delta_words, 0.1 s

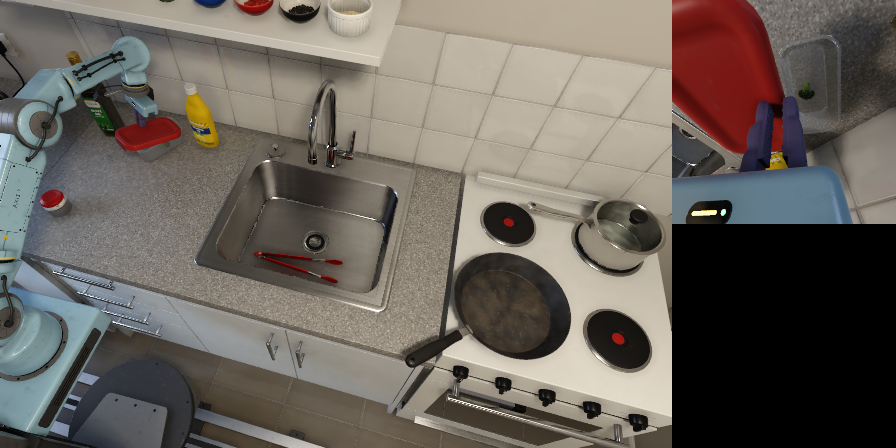R -558 847 925, -19 96 -19, -70 0 71, 11. Base. Camera 1918, 1 83 56, 100 -1 0

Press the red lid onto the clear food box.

R right 0 tipaway 0 close 11 B500500500
